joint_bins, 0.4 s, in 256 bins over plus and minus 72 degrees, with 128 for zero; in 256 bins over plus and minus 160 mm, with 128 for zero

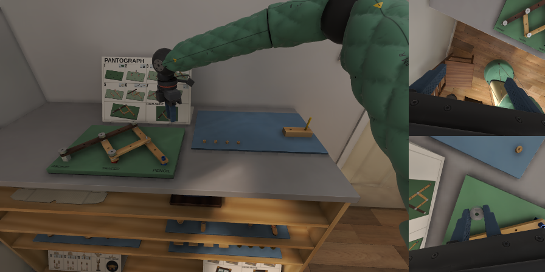R joints 117 15 -120 88 -62 70 124, 826 49 99, 1 0 -100, -90 -45 -1, 24. L joints 169 67 -134 101 121 -116 30, 548 542 485, 0 0 -100, 0 -100 0, 110. Torso joints 539. Base. Head -6 34. Camera 149 -5 467, 82 -10 -57, -11 -99 0

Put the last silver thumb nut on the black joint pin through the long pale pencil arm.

126 123 135 134 125 128 109 1 128 128 128 128 128 128 128 255 128 128 128 128 128 128
